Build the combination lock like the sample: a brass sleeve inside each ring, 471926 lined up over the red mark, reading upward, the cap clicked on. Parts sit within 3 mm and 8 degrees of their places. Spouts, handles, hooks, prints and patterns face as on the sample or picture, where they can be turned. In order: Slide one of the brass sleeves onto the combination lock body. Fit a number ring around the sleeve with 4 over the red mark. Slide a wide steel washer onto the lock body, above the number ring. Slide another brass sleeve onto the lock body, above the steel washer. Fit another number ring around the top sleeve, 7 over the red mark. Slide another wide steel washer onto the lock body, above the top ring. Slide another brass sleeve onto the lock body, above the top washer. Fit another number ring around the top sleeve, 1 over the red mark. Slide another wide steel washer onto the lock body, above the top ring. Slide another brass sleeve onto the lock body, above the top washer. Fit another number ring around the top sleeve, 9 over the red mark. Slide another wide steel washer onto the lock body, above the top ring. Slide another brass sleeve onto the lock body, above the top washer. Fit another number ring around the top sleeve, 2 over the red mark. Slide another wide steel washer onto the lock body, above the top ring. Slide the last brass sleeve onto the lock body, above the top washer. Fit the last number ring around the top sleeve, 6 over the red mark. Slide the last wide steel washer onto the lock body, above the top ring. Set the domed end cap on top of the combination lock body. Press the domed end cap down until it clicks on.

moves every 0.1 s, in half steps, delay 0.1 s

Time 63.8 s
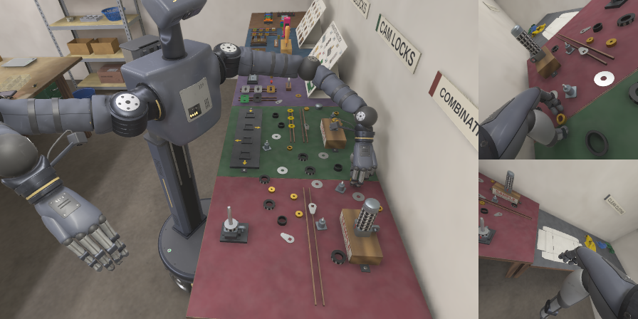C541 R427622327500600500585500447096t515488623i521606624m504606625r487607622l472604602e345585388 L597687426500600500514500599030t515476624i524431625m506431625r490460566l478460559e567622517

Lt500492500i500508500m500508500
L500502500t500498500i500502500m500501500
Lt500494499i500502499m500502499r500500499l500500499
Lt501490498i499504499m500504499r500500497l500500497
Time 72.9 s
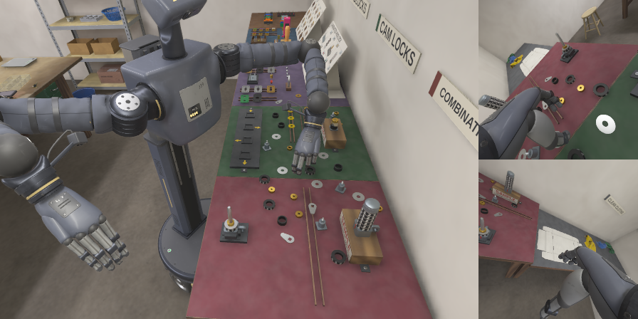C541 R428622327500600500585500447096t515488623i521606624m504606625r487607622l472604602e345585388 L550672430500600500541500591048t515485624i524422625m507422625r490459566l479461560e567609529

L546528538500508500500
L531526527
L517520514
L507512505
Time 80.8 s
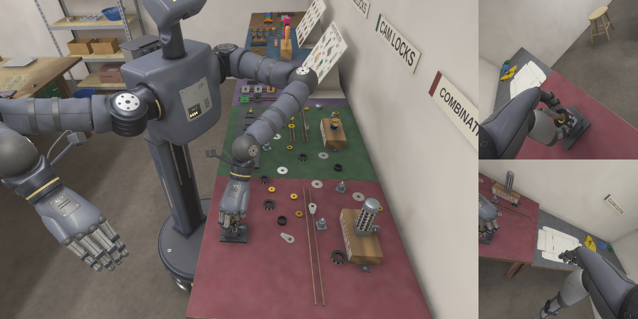C541 R427622327500600500585500447096t515488623i521606624m504606625r487607622l472604602e345585388 L488673375500600500536500593031t516475624i523428625m507429625r489457556l478459551e549606456

L501502502e500500500
Le500498500
hold
L500500500
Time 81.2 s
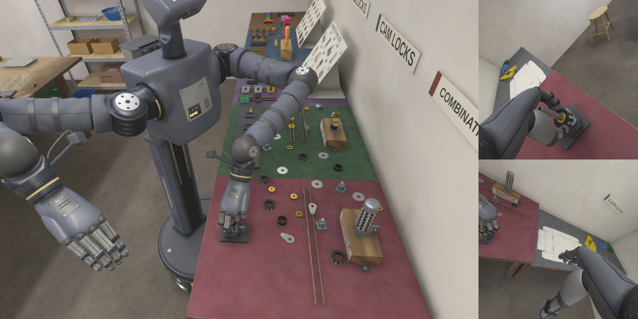C541 R427622327500600500585500447096t515488623i521606624m504606625r487607622l472604602e345585388 L488674375500600500536500593031t516475624i523428625m507429625r489457556l478459551e549606456

Lt500491498i499506499m500504499
L500498500t500497500i500502500m500501500
Lt500501500i500499500m500499500
L500494500t500502500i500498500m500498500
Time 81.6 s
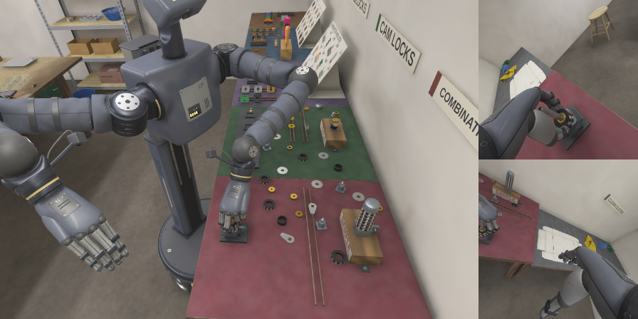C541 R427622327500600500585500447096t515488623i521606624m504606625r487607622l472604602e345584388 L488674375500600500536500593033t516476624i523428625m506429625r489457556l478459551e549606456

L500488500t500503500i500496500m500497500
L500476500t500504500i500496500m500496500
L501464502t500507500i500496500m500495500r500502504l500501502
L501446502m500496500r500501504l501502505
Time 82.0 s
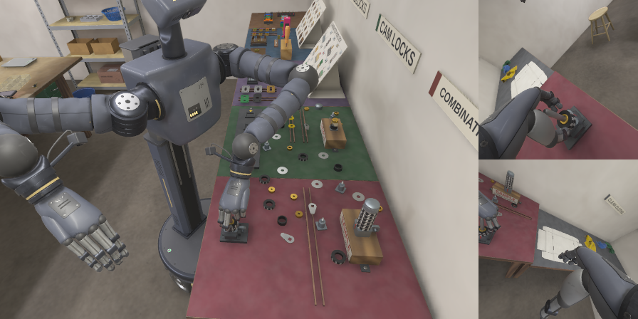C541 R427622327500600500585500447096t515488623i521606624m504606625r487607622l472604602e345584388 L488670375500600500536500593041t516480624i523424625m507425625r489457556l478459551e549604456

L500432500r500502507l500501504
L500428500t499502500r500500504
L500434500r500499503l500500502e499460507
L500446500r500500502e495462503
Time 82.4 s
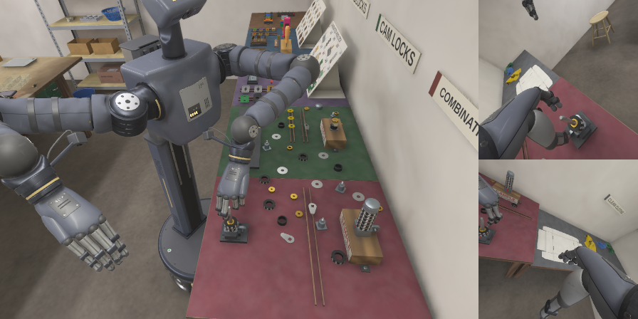C541 R427622327500600500585500447096t515488623i521606624m504606625r487607622l472604602e345584388 L488655375500600500536500593048t515485624i523422625m507422625r490459563l478460556e549597458

L500460500i501499500r500500502l501500502e497476504
L500478500
Lr500500501l501500502
Lr500501501
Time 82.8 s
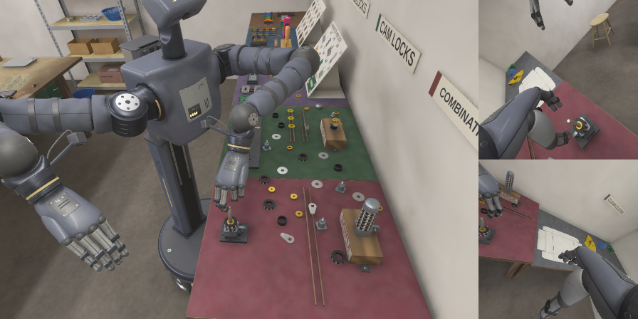C541 R427622327500600500585500447096t515488623i521606624m504606625r487607622l472604602e345585388 L488648375500600500536500593049t515485624i524421625m507422625r490459565l478460558e549591459

hold
Ll500501501
Lt500503501i499496501m499504498
Lt500511501i496487501m498520488
Lt500520500i495480500m499532468
Lt500522498i494480497m501527459
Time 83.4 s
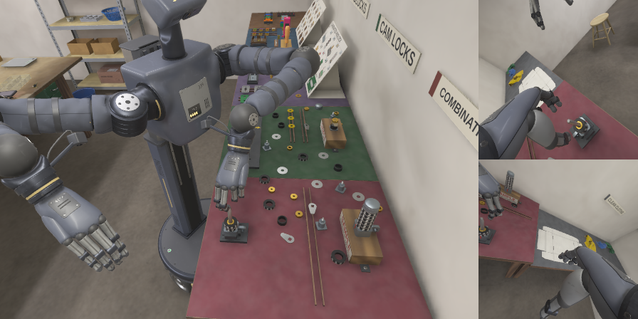C541 R427622327500600500585500447096t515488623i521606624m504606625r487607622l472604602e345585388 L488648375500600500536500593052t515489625i523415627m505429621r490460566l478461560e549591459

Lt500516498i494487497m501514468
Li496494498m501503486
Lm500501494
Lm500500495
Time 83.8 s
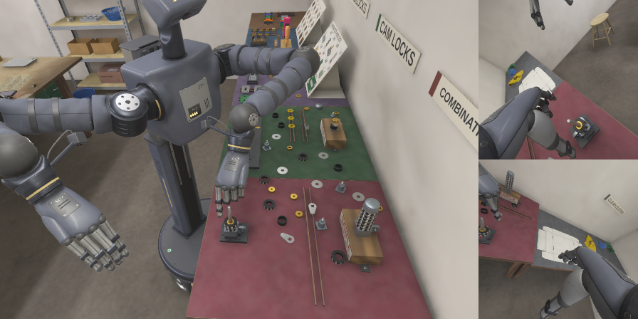C541 R427622327500600500585500447096t515488623i521606624m504606625r487607622l472604602e345585388 L488648375500600500536500593070t515511623i515395624m506457579r490460566l478461560e549591459

hold
hold
hold
L517504506500498500500t500489502i500512502
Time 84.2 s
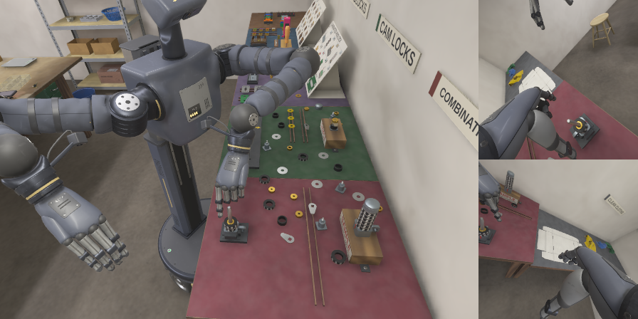C541 R427622327500600500585500447096t515488623i521606624m504606625r487607622l472604602e345585388 L488648375500600500536500593071t515512623i515395624m506457574r490460566l478461560e549591459

L536508512500496500500t500484500i500517498
L558514518500494500500t500485498i500515496
L574518523501492502500t500490493i500512487
L585520526501490502500t501489486i501511485
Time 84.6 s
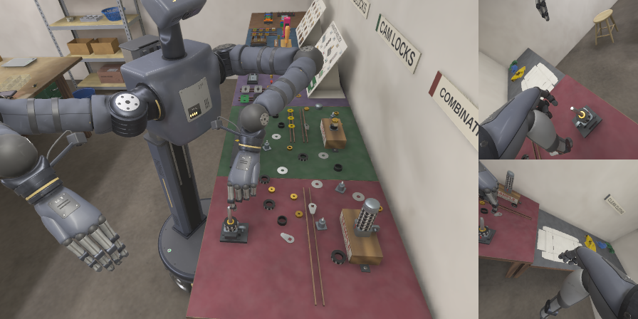C541 R427622327500600500585500447096t515488623i521606624m504606625r487607622l472604602e345585388 L498651378500600500532500595045t515495623i515413621m506457574r490460566l478461560e553593463

L592524527501490502500t501490486i500504493e537518559
L595524528501490502500t500495491i501503495e534516561
L596524529501490502500t499498498i500501499e529516561
L596524529501490502500t500491500i502510497m500500498r500500498l501499498
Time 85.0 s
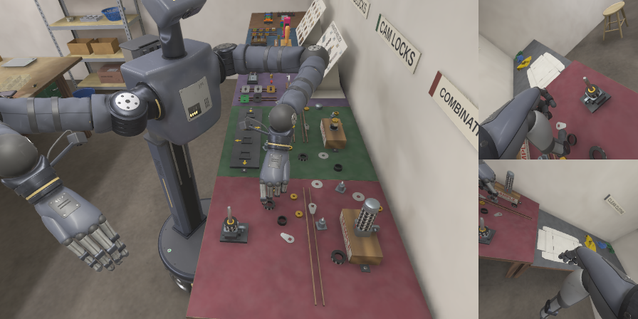C541 R427622327500600500585500447096t515488623i521606624m504606625r487607622l472604602e345584388 L518656384498600501525500597030t516485608i516422609m506457574r490460566l478461560e561597476

L595522528501490502500t500497499i500502499m500500499r501500500l501500500
L595524528501490502500t501488495i501510495m500500498r500500498l500500498
L598524528501490502500t500504498i499495500m500500501r500500501l500500501
L595524528499490503500e511516544
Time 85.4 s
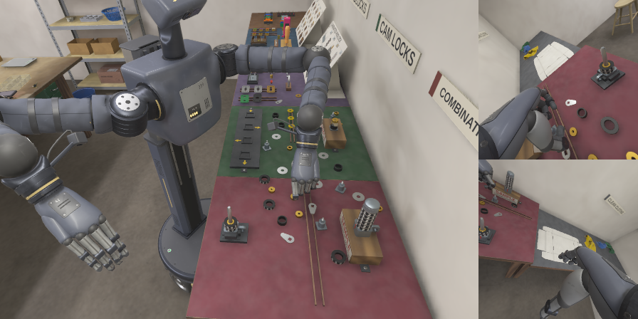C541 R427622327500600500585500447096t515488623i521606624m504606625r487607622l472604602e345585388 L540661390496600501517500599017t516476606i517430606m506457573r490460564l479461558e566602489

L595524528499490503500
L595522528501490502500
L595524528501490502500
L595524528501490502500
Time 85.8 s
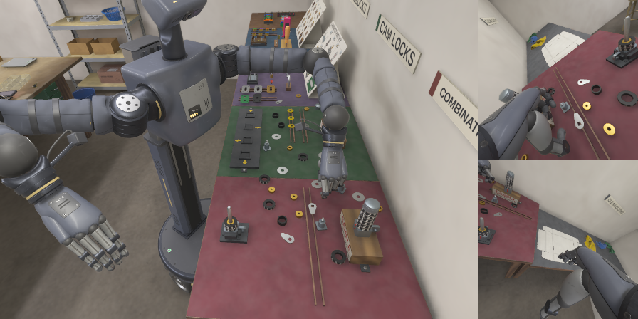C541 R427622327500600500585500447096t515488623i521606624m504606625r487607622l472604602e345585388 L561666396494600501509500600028t516483607i516423608m506457574r490460566l479461560e568607498

L596524529501490502500
L595526528499490503500e500516512
L592528527498490501500e499516507
L582536524500490500500
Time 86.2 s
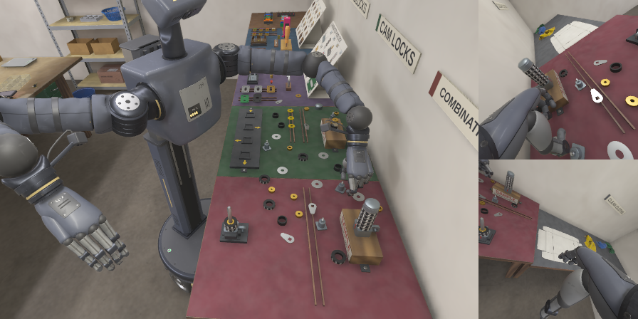C541 R427622327500600500585500447096t515488623i521606624m504606625r487607622l472604602e345585388 L582672403492600500502500600029t516483607i516423608m506457574r490460566l479461560e568612502

L566544521501492502500
L546540513500494500500
L527536508
L514524504
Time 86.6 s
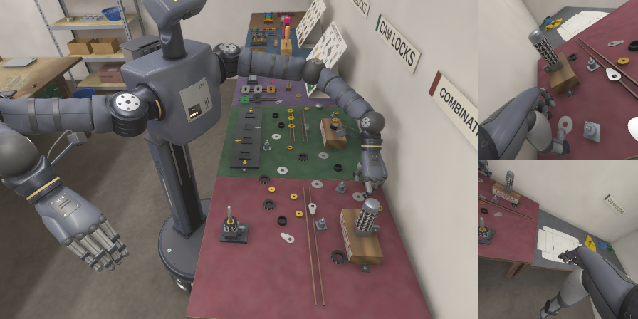C541 R428622327500600500585500447096t515488623i521606624m504606625r487607622l472604602e345585388 L595681407491600500496500600029t516483607i516423608m506457574r490460566l479461560e568618501

L505512502
hold
L500502500
hold
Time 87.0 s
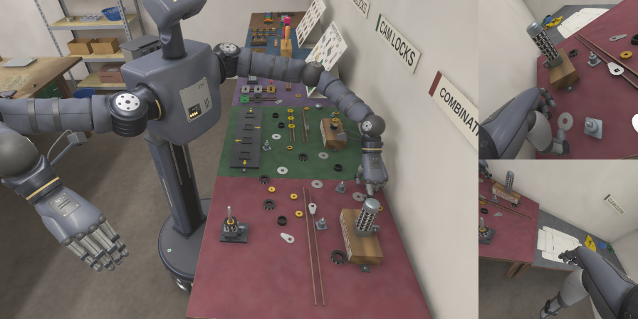C541 R427622327500600500585500447096t515488623i521606624m504606625r487607622l472604602e345585388 L597684407492600500496500600029t516483607i516423608m506457574r490460566l479461560e567621500

hold
L500498500
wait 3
L500514500
L500526500
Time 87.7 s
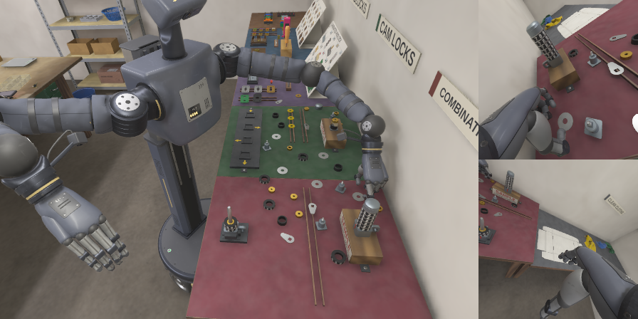C541 R427622327500600500585500447096t515488623i521606624m504606625r487607622l472604602e345585388 L597684407492600500496500600029t516483607i516423608m506457574r490460566l479461560e567621500

L500530500
L500526500
L500520500
L500514500
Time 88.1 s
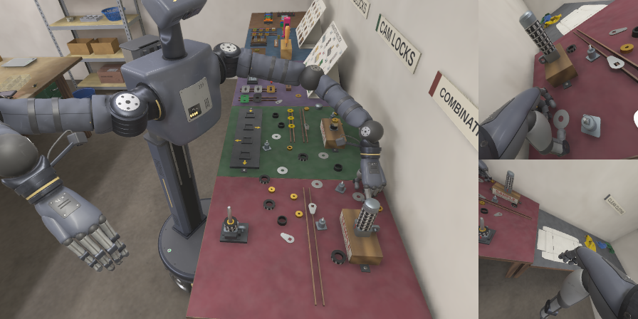C541 R428622327500600500585500447096t515488623i521606624m504606625r487607622l472604602e345585388 L597690407492600500496500600029t516483607i516423608m506457574r490460566l479461560e566624499

hold
hold
Lt501496500i501504500
Lt501495500i501505500
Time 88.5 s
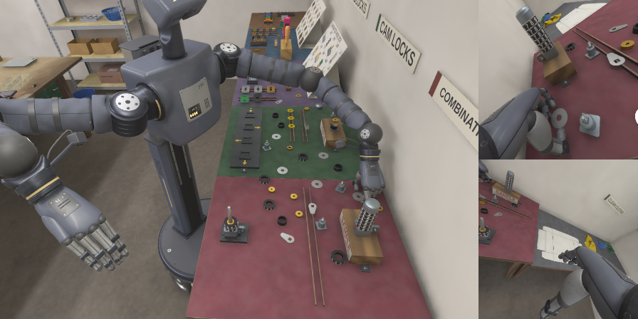C541 R427622327500600500585500447096t515488623i521606624m504606625r487607622l472604602e345585388 L597691407492600500496500600028t516483607i516423608m506457574r490460566l479461560e566625499

Li501505500
Lt500497500i500505500
Li500505500
Lt500498500
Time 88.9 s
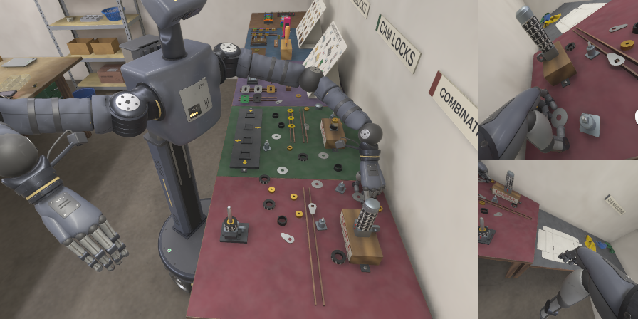C541 R427622327500600500585500447096t515488623i521606624m504606625r487607622l472604602e345585388 L597691407492600500496500600020t516479607i517429608m506457574r490460566l479461560e566625499

Lt500500499i500502499
L500502500t500496498i501505497m500500497r500500497l500500497
Lt500493498i501507497l501500497
Lm500500497r500500497
Lt501492497i502509497m500500497r500500497l501499498
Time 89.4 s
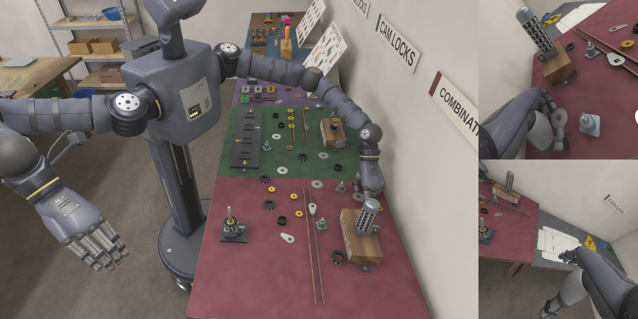C541 R427622327500600500585500447096t515488623i521606624m504606625r487607622l472604602e345585388 L597691407492600500496500600020t516479607i517430608m506457571r490460563l479461557e566625499

Lm500500497l501500498
Lm500500497r500500497l500500498
L500500500m500500497r500500497l500500498
L500494500
L500486500m500500497r500499498l500499498
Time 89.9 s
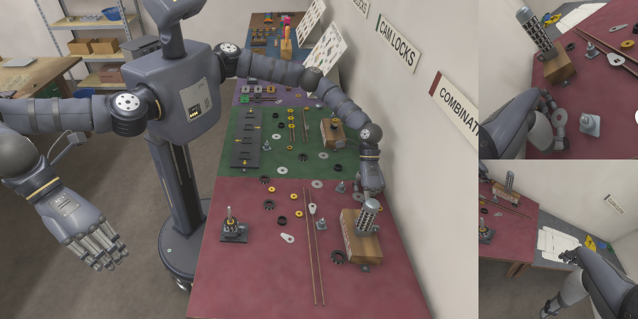C541 R427622327500600500585500447096t515488623i521606624m504606625r487607622l472604602e345585388 L597691407492600500496500600020t517479607i518430608m506457567r490460559l479460554e566625499

L497470499
L493458499e508468507
L477444495t500493498m500499498r500499498l500499498e510458510
L459436488e507460517
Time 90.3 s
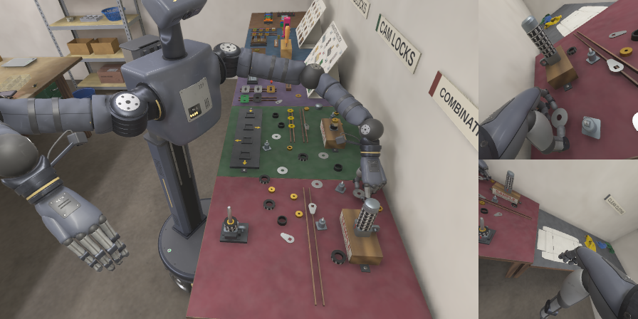C541 R428622327500600500585500447096t515488623i521606624m504606625r487607622l472604602e345585388 L596686407492600500496500600020t517478607i518429608m506457564r490459558l479459552e567621500

L435440481
L416450476501500502500m500499500r499498499
L405462472
L401470470
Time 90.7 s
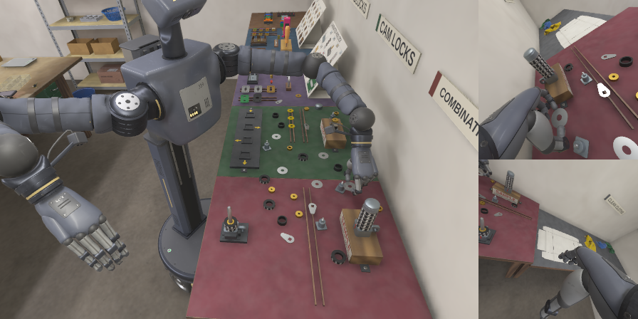C541 R427622327500600500585500447096t515488623i521606624m504606625r487607622l472604602e345585388 L582673403492600500496500600021t517478607i518430608m506455563r490458556l478458551e568613503

L401474470e500466479
L401474470
L399474471
L399474471
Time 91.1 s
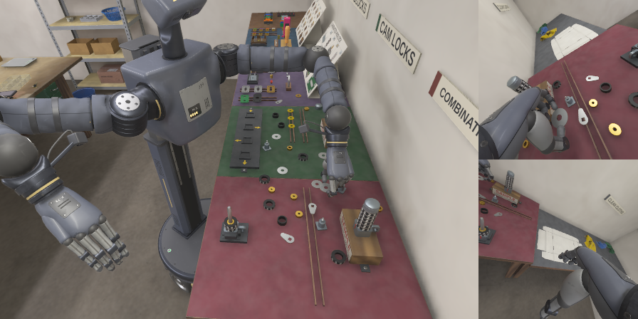C541 R428622327500600500585500447096t515488623i521606624m504606625r487607622l472604602e345585388 L560667396491600500496500600021t517478607i518430608m506455563r490457555l478458551e568606499

L399474471
L401474470e487472452
L402476472e483474445
L399474471499500503500e480478443
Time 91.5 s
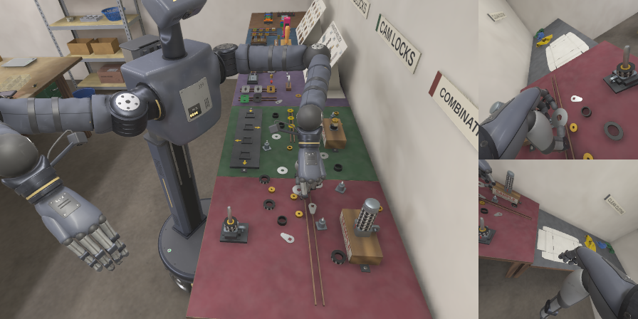C541 R428622327500600500585500447096t515488623i521606624m504606625r487607622l472604602e345585388 L538661389491600500496500600021t517478607i518430608m506455563r490457555l478458551e566600489

L399474471e475480438
L402474472e470476437
L402474472
L402474472
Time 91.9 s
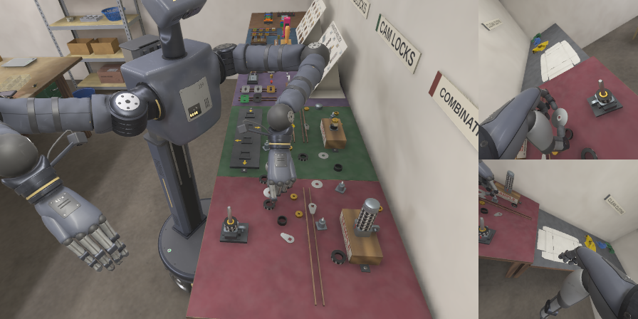C541 R427622327500600500585500447096t515488623i521606624m504606625r487607622l472604602e345585388 L516655383490600500496500600021t517478607i518430608m506455563r490457555l478458551e561595476

L408476473
L420480475
L438484482
L455488488
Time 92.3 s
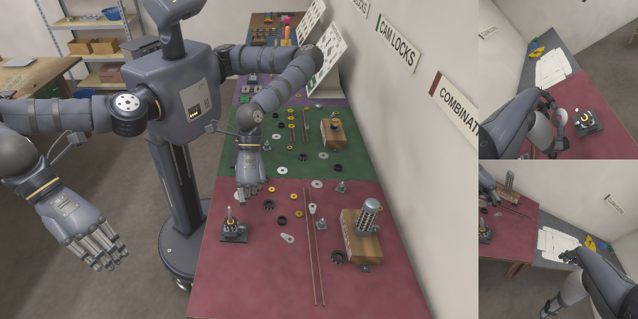C541 R427622327500600500585500447096t515488623i521606624m504606625r487607622l472604602e345585388 L495650377490600500496500600021t517478607i518430608m506455563r490457555l478458551e552592462

L473492492
L486494496
hold
hold
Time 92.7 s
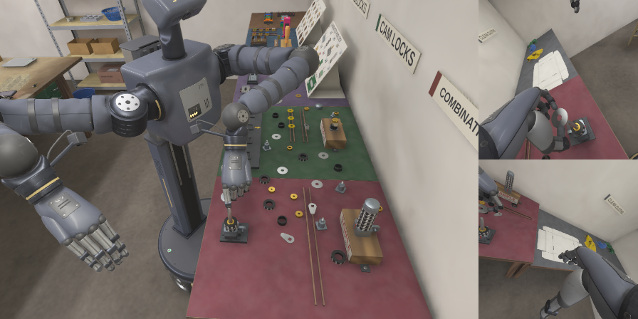C541 R427622327500600500585500447096t515488623i521606624m504606625r487607622l472604602e345585388 L488648375490600500496500600021t517478607i518430608m506455563r490457555l478458551e548590458

L500500500
hold
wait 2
L503516501e499502498
L503532501
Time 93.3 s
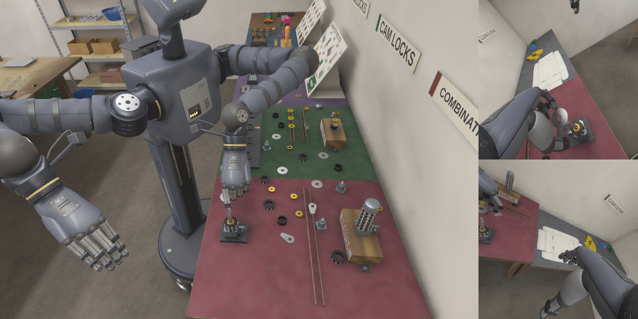C541 R427622327500600500585500447096t515488623i521606624m504606625r487607622l472604602e345585388 L488649375490600499496500600021t517478607i518430608m506455563r490457555l478458551e548590458

L502538499
L500540500
L500532500
L501522502
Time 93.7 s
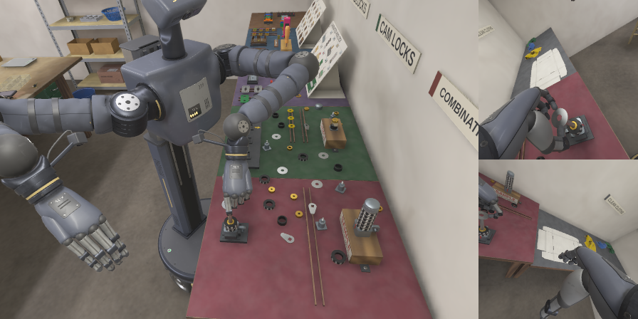C541 R427622327500600500585500447096t515488623i521606624m504606625r487607622l472604602e345585388 L488657374490599500496500600021t517478607i518430608m506455563r490457555l478458551e548594457

L501514502
L500512500
L500512500
L500516500
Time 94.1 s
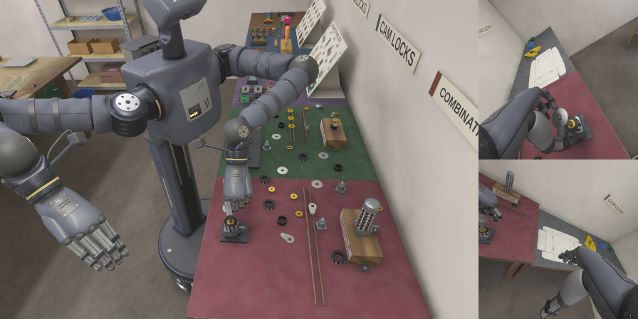C541 R427622327500600500585500447096t515488623i521606624m504606625r487607622l472604602e345585388 L488660374490600500496500600021t517478607i518430608m506455563r490457555l478458551e548597456

L500526500
L500536500e496518493
L500540500e497516495
L501540502
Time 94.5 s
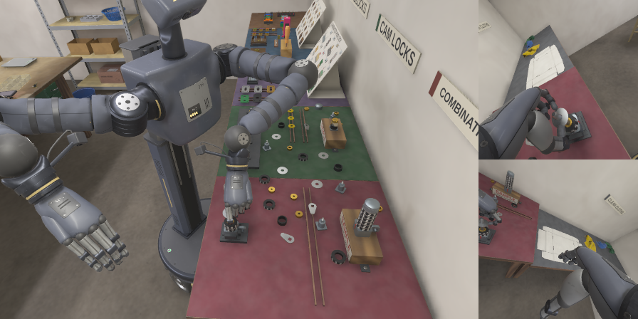C541 R427622327500600500585500447096t515488623i521606624m504606625r487607622l472604602e345585388 L488667374490600500496500600021t517478607i518430608m506455563r490457555l478458551e548600456

L501536502
L500532500
L500522500
L498510501
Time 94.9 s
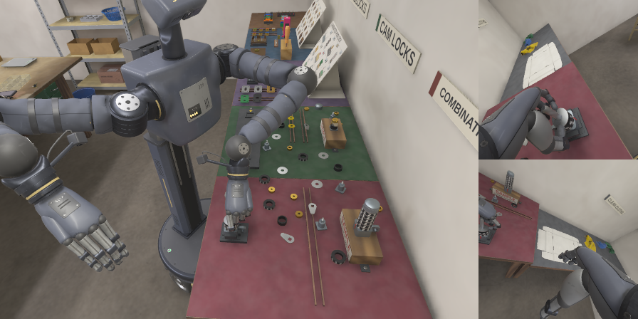C541 R427622327500600500585500447096t515488623i521606624m504606625r487607622l472604602e345585388 L488675374490599500496500600021t517478607i518430608m506455563r490457555l478458551e548605455

hold
L501500502
hold
hold
Lt501494498i500507498
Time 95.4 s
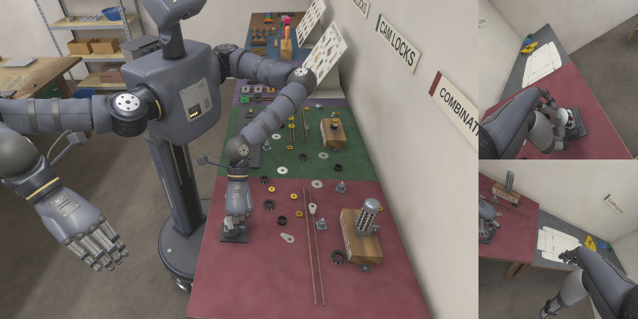C541 R427622327500600500585500447096t515488623i521606624m504606625r487607622l472604602e345585388 L488676375490600500496500600021t517478607i518430608m506455563r490457555l478458551e548606455

L500496500t500498499i500502499
L500492500t500501500i500499500
L500488500t499503500i500498500
L500480500t499504500i500496500
